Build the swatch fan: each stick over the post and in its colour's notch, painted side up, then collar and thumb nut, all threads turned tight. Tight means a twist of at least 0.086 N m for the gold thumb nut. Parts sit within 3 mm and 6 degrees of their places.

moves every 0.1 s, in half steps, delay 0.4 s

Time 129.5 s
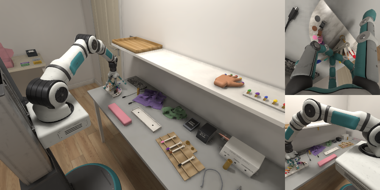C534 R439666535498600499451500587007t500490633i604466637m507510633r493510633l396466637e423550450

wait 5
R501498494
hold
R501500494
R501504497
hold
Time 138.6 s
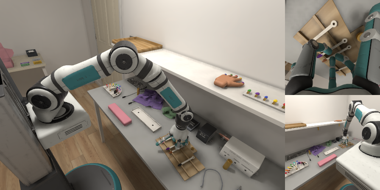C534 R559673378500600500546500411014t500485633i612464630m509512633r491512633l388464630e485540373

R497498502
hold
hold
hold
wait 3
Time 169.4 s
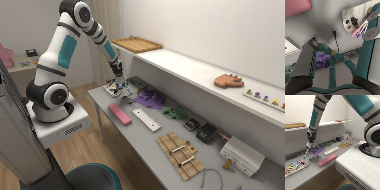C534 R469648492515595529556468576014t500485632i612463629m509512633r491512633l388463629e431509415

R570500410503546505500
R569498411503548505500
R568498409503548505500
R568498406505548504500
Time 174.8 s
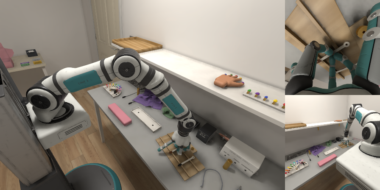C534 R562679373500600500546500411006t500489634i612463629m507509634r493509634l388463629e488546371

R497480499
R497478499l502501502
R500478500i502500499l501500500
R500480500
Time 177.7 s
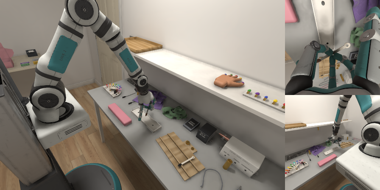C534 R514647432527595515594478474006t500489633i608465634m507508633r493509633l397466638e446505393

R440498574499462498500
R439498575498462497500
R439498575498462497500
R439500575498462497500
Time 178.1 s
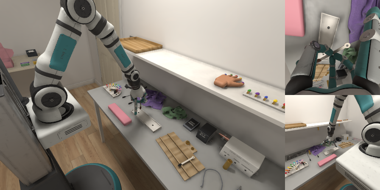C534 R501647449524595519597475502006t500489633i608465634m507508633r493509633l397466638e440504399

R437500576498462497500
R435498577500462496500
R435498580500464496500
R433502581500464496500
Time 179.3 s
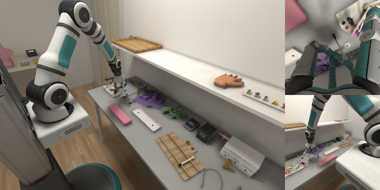C534 R459651501510597522562477575006t500489633i608465634m507508633r493509633l397466638e427516426

R454538558486482504500
R469532537494490502500
R483526518498494501500
R493512504
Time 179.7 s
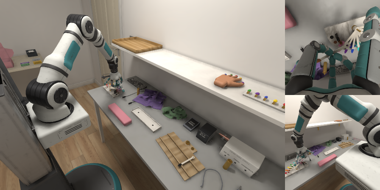C534 R446659517504600503547495588006t500489633i608465634m507508633r493509633l397466638e424532441

R499504498
R501498497502500499500
hold
hold
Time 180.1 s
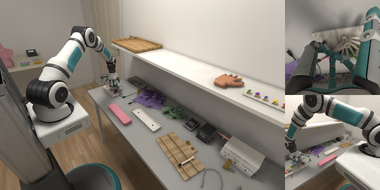C534 R440666525503600498540501591006t500489633i608465634m507508633r493509633l397466638e422541446

hold
hold
R502496496
hold
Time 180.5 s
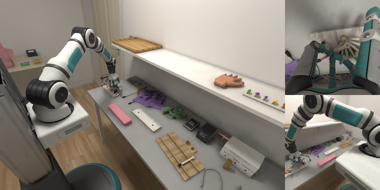C534 R440666525503600499540500592006t500489633i608465634m507508633r493509633l397466638e422541446

hold
R500498496
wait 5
R501500497
R502502499t500501499i499500501r502497497
R502504499
R501504497
hold
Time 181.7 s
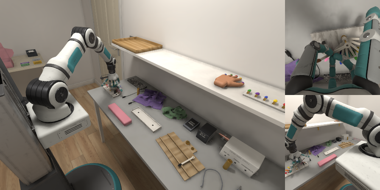C534 R441666524503600499540500592006t500489633i608465634m507508633r493509633l397466638e422540446

R500500496
R501500497
R499500498
hold
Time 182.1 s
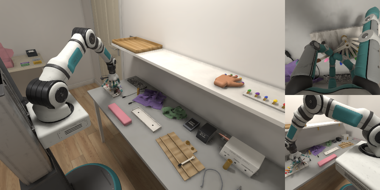C534 R441667525503600499540500592006t500488633i607465635m507508633r493509632l397466638e422541446

Rt500502499i501500499r502499499
R501498497
hold
hold
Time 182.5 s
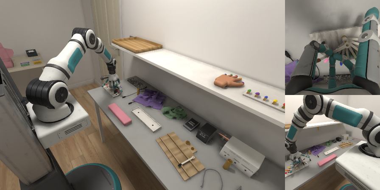C534 R441668525503600499540500592006t500488633i607465635m507508633r493509632l397466638e422542447

hold
hold
hold
hold
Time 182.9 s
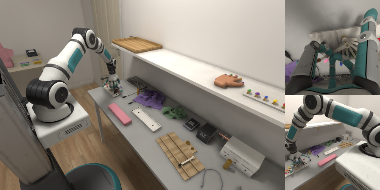C534 R441668525503600499540500592006t500489633i605466636m507508633r493509633l397466638e422542447

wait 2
R501500497497500502500
R501502497492500503500
R501504497492500503500
R499504498492502503500r501499499
R499506498491502504500
R501506497492500503500
R501508497494500502500
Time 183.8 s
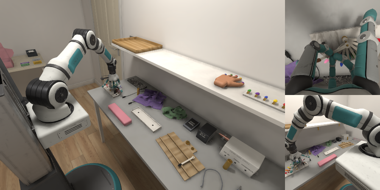C534 R441669524502600495540504591006t500489633i605466636m507508633r493509633l397466638e423544448

R502510499496500500500
R499506498498500501500
hold
R501496497
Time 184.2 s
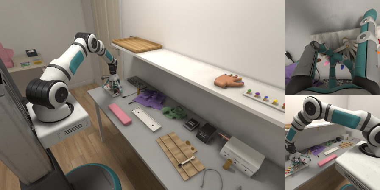C534 R441670524500599489541510591006t500489633i605466636m507508633r493509633l397466638e423549450

hold
Ri502499498l496499497
Rt500501500i501500499m499500500r500499500l499500499
Rt500499500i501500500m500501500r500501500l500500501
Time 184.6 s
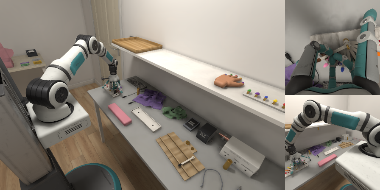C534 R441672524499599487541512591006t500489633i605466636m507508633r493509633l397466638e424551450

Rm501501500l501500501
Rt500498500r499501500
Rt500496500i504498497m502504500r498503500l495498496
Ri506498495l493498494
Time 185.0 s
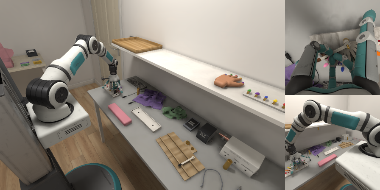C534 R441672524499599487541512591006t500489634i603467638m507508633r493509633l397467638e424551450

Rt500498499i506497495r499502500l493498494
Ri505498495l494498494
Rl496499496
Ri502499498l497499497
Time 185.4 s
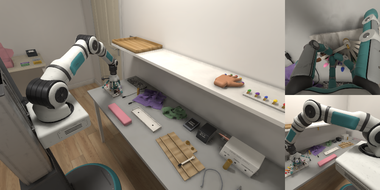C534 R441672524499599487541512591012t500485633i607465634m508511633r491511633l394465636e424551450

Ri502499498
hold
R501494497i503499497
R503480491500502500500
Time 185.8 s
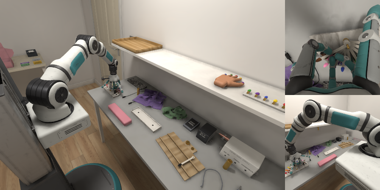C534 R441672524499599487541512591014t500485633i610464632m509512633r491512633l388464630e424551450

R511462481502506499500
R529450460512510497500
R544444439520514494500
R547446429526518493500
R547452429531518492500
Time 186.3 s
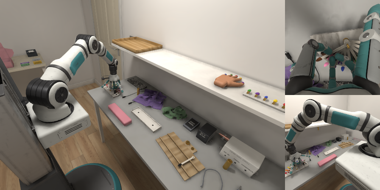C534 R442669524499599487542512590014t500485633i611464631m509512633r491512633l388463629e424547448

R547456432532520491500
R548460431531520492500
R553466423529522493500
R559468417525526494500
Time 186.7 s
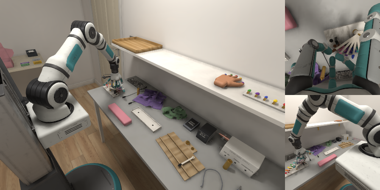C534 R451658512503600504552495585014t500485633i611464631m509512633r491512633l388463629e427525434

R563474412515530497500
R566480410506532501500
R568488409501534502500
R569494408499536503500
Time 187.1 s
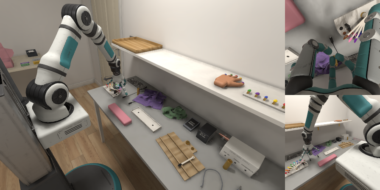C534 R460651499510597523562476574014t500485633i611464631m509512633r491512633l388463629e429513422

R569498408500536504500
R569498408500536504500
R566498407501538502500
R568498409501538502500
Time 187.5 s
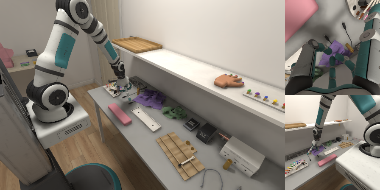C534 R477647478517595527580471553014t500485633i611464631m509512633r491512633l388463629e433506408

R568498409502538503500
R569498408502540503500
R568500409501540502500
R566500410503538501500
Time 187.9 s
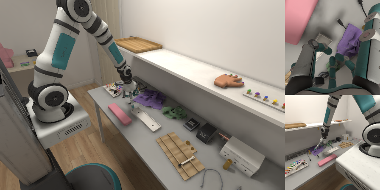C534 R491647459521595522592473529014t500485633i611464631m509512633r491512633l388463629e438504401

R566498410503538501500
R568498409503538501500
R568498409503538501500
R568498409503540501500
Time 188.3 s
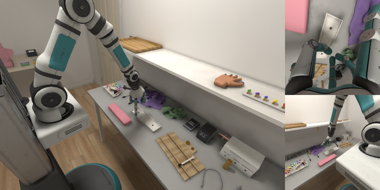C534 R505647442524595518597475504014t500485633i611464631m509512633r491512633l388463629e442504395

R568498409504538500500
R569498408504538500500
R568500406504536500500
R568500409503536498500
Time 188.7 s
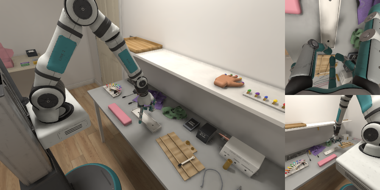C534 R521647420528595513593476472014t500485633i611464631m509512633r491512633l388463629e450505387

R566506410503534498500
R566512410503532501500
R567520412502532506500
R566528415500530514500
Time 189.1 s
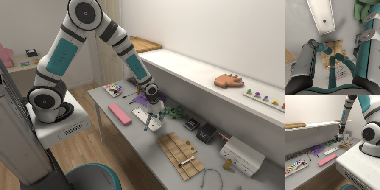C534 R536647400531595508582478446014t500485633i611464631m509512633r491512633l388463629e457508379

R563536417500528522500
R561542421500526526500
R558550424501524528500
R557554426501522528500
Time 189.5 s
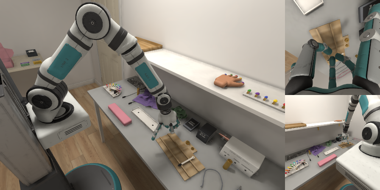C534 R551651381528596503567482428014t500485633i611464631m509512633r491512633l388463629e467516373

R551554434501520521500
R541548445500516512500
R524540468
R509530487500504500500
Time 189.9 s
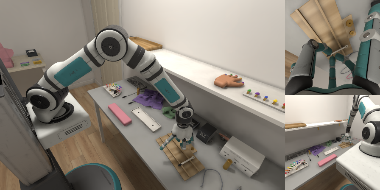C534 R564661364508600500554495416014t500485633i611464631m509512633r491512633l388463629e483536365

R501516497
hold
R498498501
hold
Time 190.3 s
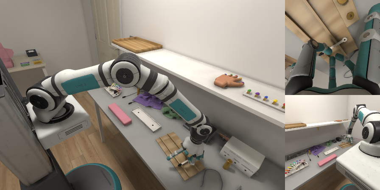C534 R571672354499600500546500411014t500485633i611464631m509512633r491512633l388463629e489550361

hold
hold
R497496502
R495496503
hold
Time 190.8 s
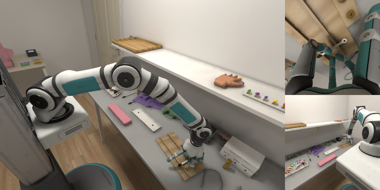C534 R571673354500600500545500411014t500485633i611464631m509512633r491512633l388463629e489550361

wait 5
R497510499
R497522499
R498528501
R498522501
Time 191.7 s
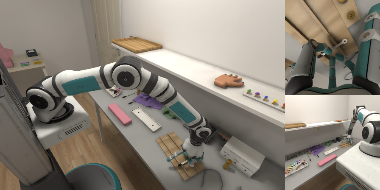C534 R571673354500600500545500411014t500485633i611464631m509512633r491512633l388463629e489550361

R496514500
hold
hold
R498496501
